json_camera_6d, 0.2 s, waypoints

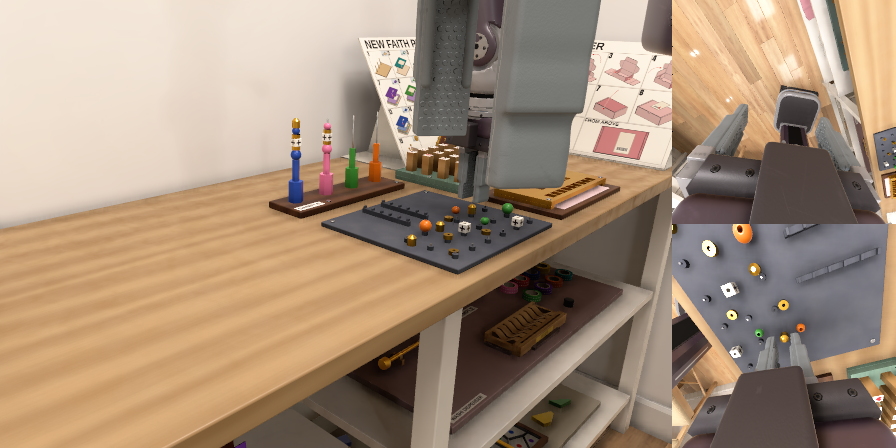R 219 -51 949, -3 94 33, -61 -27 74, 19. L 65 -43 274, -2 94 33, -15 -33 93, 94. Base. Camera 303, 3 -94 -33
{"right": {"position": [0.219, -0.051, 0.949], "rotation": [-0.791, 0.180, -0.585, -0.612, -0.275, 0.742], "gripper": 0.019}, "left": {"position": [0.065, -0.043, 0.274], "rotation": [-0.988, 0.029, -0.149, -0.150, -0.331, 0.932], "gripper": 0.094}, "base": [0.000, 0.000, 0.000]}

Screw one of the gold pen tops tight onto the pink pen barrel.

{"right": {"position": [0.219, -0.043, 0.952], "rotation": [-0.791, 0.180, -0.584, -0.611, -0.275, 0.743], "gripper": 0.019}, "left": {"position": [0.065, -0.043, 0.274], "rotation": [-0.988, 0.028, -0.150, -0.150, -0.332, 0.931], "gripper": 0.094}, "base": [0.000, 0.000, 0.000]}
